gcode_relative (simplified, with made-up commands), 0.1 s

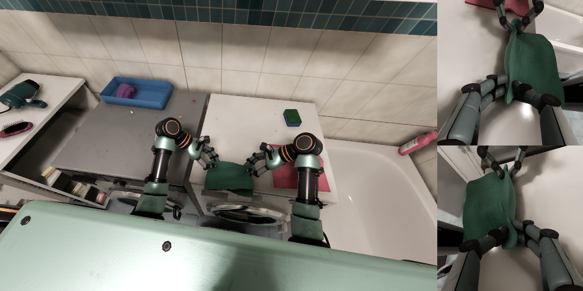R 411 -72 883, -10 68 -73, 98 -4 -17, 4, tips 0 -10 144, 12 10 146, -12 12 144. L 411 71 884, -9 -68 -72, -98 -5 18, 4, tips 0 10 144, 12 -10 146, -12 -12 145. Base. Head 9 57. Camera 121 10 1482, 53 8 -84, 15 -99 0

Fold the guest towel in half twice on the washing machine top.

T1 G91 G1 X14.6 Y0.1 Z-2.1 A-0.4 B0.6 C0.2 S0.0
T2 G91 G1 X14.8 Y-0.2 Z-2.2 A0.5 B0.6 C-0.5 S0.0
